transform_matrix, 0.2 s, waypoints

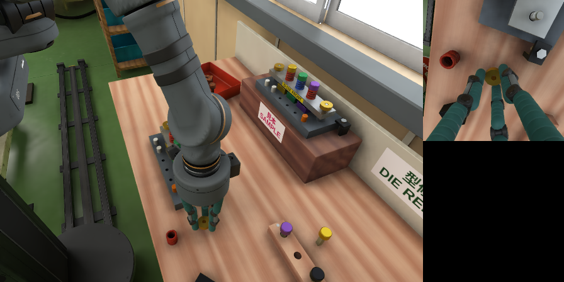R 440 -297 37, 1 -1 -100, 47 88 -1, 27. Base. Camera 336 -571 580, 28 65 -70, 92 -39 1
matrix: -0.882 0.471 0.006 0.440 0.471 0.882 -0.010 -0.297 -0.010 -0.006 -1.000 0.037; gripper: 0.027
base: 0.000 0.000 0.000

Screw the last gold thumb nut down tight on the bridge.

matrix: -0.997 0.073 0.001 0.442 0.073 0.997 -0.005 -0.279 -0.001 -0.005 -1.000 0.059; gripper: 0.020
